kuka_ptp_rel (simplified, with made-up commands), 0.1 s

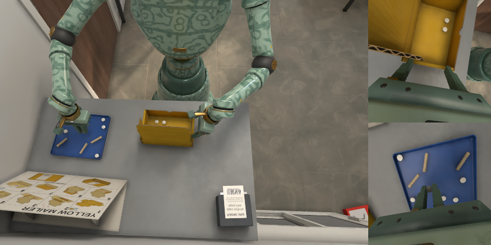R joints 34 46 -30 89 81 -103 52, 503 -386 57, 18 0 -98, -1 -100 0, 14. L joints 39 22 -39 95 92 -108 -13, 463 81 77, 0 -44 -90, -100 1 0, 79. Torso joints 360. Base. Camera 833 68 1029, -37 -3 -93, -6 100 -1

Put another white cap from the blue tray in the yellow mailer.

R: PTP_REL {A1 -0.15, A2 0.00, A3 -1.37, A4 4.36, A5 0.89, A6 -2.44, A7 5.36}
R: GRIP(0.4)
L: GRIP(79.0)
